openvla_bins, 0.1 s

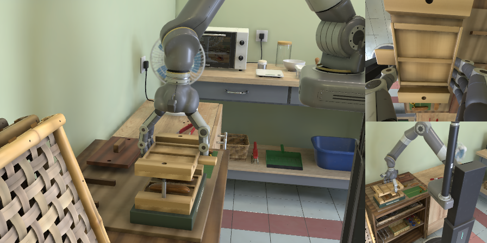R -21 70 1104, -5 96 28, -98 -10 16, 126, tips 0 -78 176, 30 71 178, 0 71 179, -30 71 178. Base. Camera 545, 3 -95 -30

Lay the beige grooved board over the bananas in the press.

128 135 130 128 128 128 186 128 128 128 128 128 128 128 128 128 128 128 128 128 128 128
